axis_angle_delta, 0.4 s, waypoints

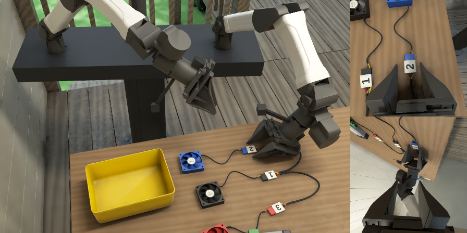R 472 207 140, 31 84 -45, -94 20 -29, 43. L 518 328 14, 8 -55 -83, -99 -15 1, 47. Camera 1116 80 808, -68 3 -74, 4 100 0

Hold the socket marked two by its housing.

right rotation: -0.21 0.60 -0.77 0.1
left position: 0.1 0.0 0.0; rotation: -0.32 -0.87 0.38 0.4; gripper: 1.3
